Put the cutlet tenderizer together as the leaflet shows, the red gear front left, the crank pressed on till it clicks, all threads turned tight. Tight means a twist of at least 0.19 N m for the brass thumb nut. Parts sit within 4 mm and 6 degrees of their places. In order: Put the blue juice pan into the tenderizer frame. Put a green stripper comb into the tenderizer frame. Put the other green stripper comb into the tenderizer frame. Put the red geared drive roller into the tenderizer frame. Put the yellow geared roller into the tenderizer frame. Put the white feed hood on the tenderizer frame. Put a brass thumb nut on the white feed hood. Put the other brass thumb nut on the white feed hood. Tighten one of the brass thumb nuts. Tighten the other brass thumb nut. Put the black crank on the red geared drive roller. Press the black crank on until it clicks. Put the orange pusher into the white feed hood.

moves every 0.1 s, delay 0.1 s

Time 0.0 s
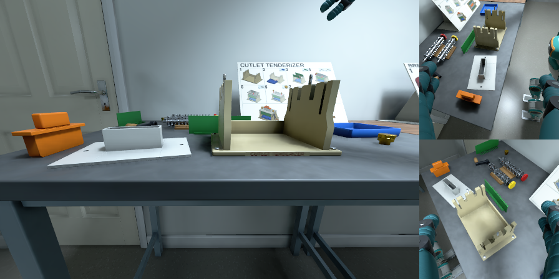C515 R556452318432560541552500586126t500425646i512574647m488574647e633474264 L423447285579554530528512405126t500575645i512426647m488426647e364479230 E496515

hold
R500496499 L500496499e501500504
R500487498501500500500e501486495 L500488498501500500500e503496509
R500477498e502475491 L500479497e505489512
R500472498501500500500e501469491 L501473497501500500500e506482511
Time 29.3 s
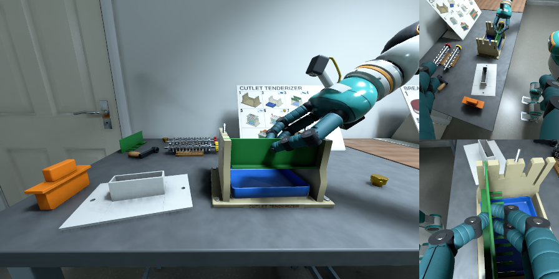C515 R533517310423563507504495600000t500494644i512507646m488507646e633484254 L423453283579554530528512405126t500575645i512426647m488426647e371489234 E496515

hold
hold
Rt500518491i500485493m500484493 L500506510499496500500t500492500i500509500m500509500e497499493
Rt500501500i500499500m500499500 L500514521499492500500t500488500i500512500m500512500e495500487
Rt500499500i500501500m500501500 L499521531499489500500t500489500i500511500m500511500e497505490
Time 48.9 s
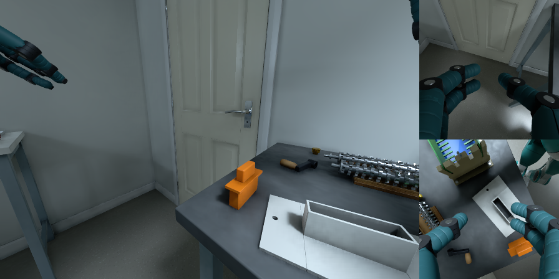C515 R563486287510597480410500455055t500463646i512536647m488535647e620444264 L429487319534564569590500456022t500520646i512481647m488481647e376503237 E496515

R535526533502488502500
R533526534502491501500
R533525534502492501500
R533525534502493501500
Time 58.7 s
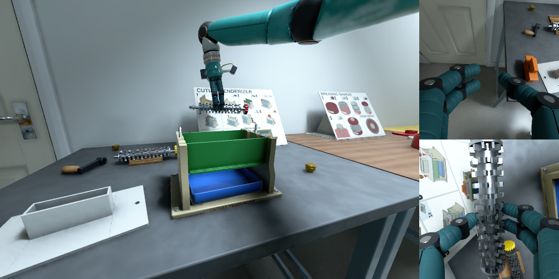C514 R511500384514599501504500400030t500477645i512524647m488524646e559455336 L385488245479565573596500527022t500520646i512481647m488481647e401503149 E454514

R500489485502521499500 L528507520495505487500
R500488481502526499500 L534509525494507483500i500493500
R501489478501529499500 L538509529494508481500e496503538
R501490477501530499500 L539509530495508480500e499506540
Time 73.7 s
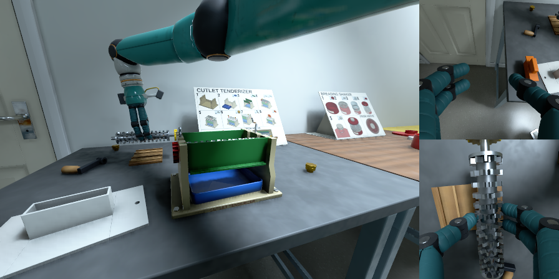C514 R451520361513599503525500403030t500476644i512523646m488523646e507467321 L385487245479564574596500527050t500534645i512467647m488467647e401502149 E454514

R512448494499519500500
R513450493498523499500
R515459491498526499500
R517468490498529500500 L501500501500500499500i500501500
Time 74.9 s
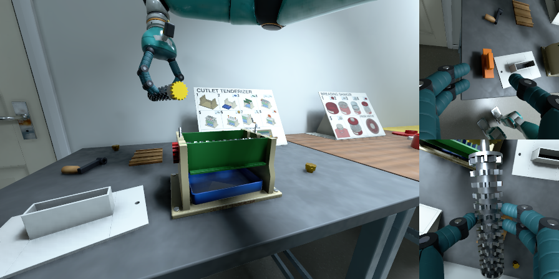C514 R473489349502599485419493442030t500476644i512523646m488523646e537449332 L407493264516573566593466515050t500534645i512468647m488467647e398502169 E454514

R520498488499530501500 L538511534495509480500e508510540
R520499488499530501500 L538512534495508480500e511512539
R520499488499531502500 L538512534496508480500e514513537
R520498488499531502500 L539511533496508480500e517513536
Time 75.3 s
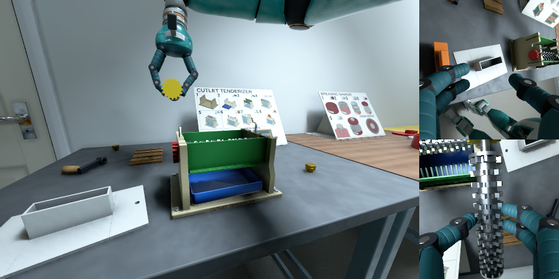C514 R481489344493599485402491484030t500476644i512523646m488523646e553448334 L424498278546568556580440507050t500534645i512468647m488467647e401506187 E454514

R520499488500530501500 L539512533496508479500
R519500488500530501500 L538512534497508479500
R519501489500531502500 L538512534497508480500
R520502489500531502500 L539512534497507480500
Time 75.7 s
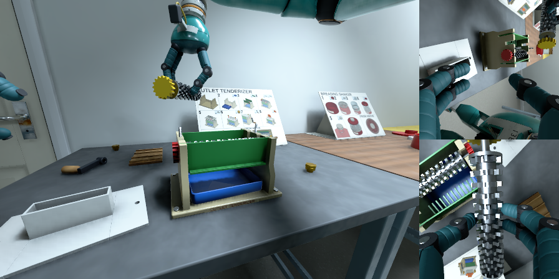C514 R489489338484598490405488529030t500476644i512523646m488523646e569447333 L441503293572553545558419502050t500534645i512468647m488467647e410512202 E454514

R520503488501530501500 L540513534497507479500
R519505488501530501500 L539513534497507479500
R518509488501530501500 L538512533498507480500
R519514488500530501500 L537512531498507481500
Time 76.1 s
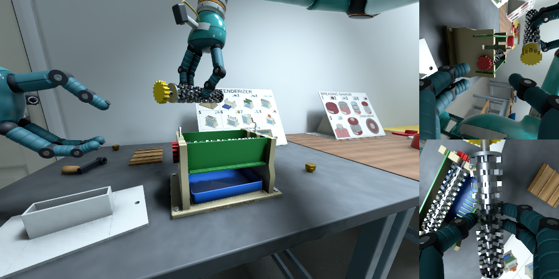C514 R497492334480598500428485567030t500476644i512523646m488523646e581446329 L458507307589529534531405502050t500534645i512468647m488467647e422515217 E454514

R518522489500530501500t500536481i500469486 L530511525498505484500
R516528490501529500500 L522507518499503489500
R512527491501523500500 L511504509499501494500
R509520493501517500500 L503501503
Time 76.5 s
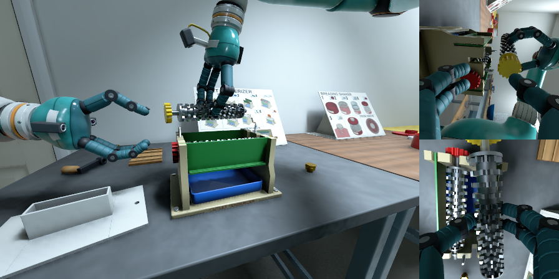C514 R504502329481598510462483591030t500476644i512523646m488523646e590447326 L470511317596510527510401502050t500534645i512468647m488467647e433513229 E454514

R505511496500509500500
hold
hold
R500499500500500500500
hold
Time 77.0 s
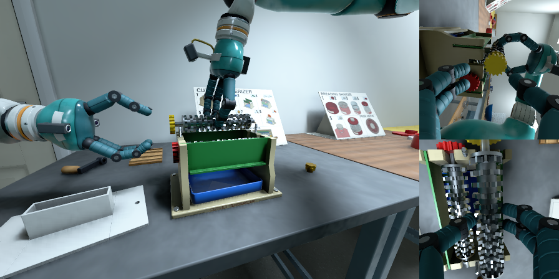C514 R506507328482598512473483595030t500476644i512523646m488523646e591447325 L470511317596510527509400503050t500534645i512468647m488467647e434513230 E454514

hold
R501501498501500501500 L505501501
R502503497501501502500 L510503502
R502504498 L512503503
R500505499 L512503503
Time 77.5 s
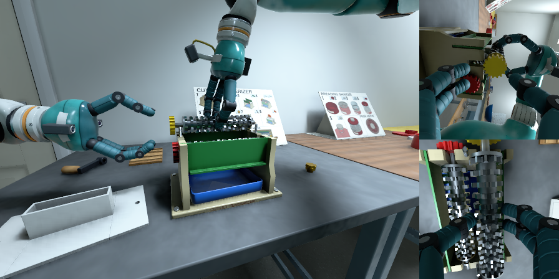C514 R506507328480597513474482595030t500476644i512523646m488523646e592448325 L472511318596510527509400503050t500534645i512468647m488467647e435514230 E454514

R499505500 L511503503e509502504
R500505500 L510503503500501500500e509502504
L507501501e504501502
R501501499 L503501500
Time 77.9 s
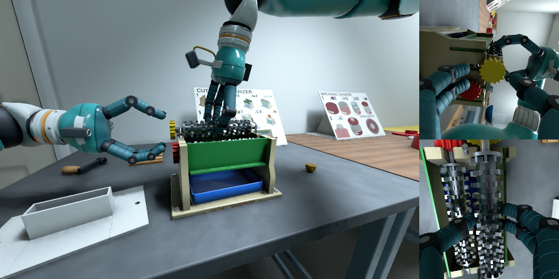C514 R506510328480597513474481595030t500476644i512523646m488523646e592448325 L477513319596510527510400503050t500534645i512468647m488467647e439515231 E454514

hold
hold
Rt500535483i500470487m500471487 L504500501
Rt500533485i500472488m500472489 L508501503
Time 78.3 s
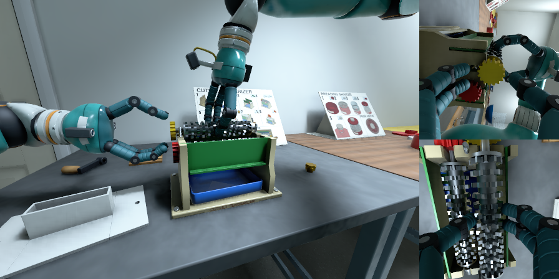C514 R507510327480597513474482595030t500476644i512523646m488523646e592448325 L478513319596510526510401503050t500534645i512468647m488467647e439515231 E454514

Rt500531486i500473489m500474489 L509501503
Ri500474489 L508500503500499500500
Rt500530487i500475489m500475490 L505500502
Rt500529488i500475490
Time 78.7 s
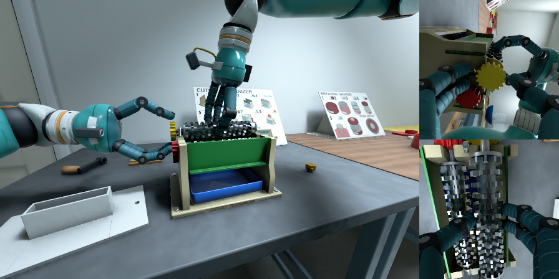C514 R507510327480597513474482595030t500476645i512523646m488523646e592448325 L481513320596510527510400503050t500534645i512468647m488467647e440515232 E454514

Ri500476490m500476491
Lt500495500i500506500m500505500
hold
Lt500495500i500506500m500505500
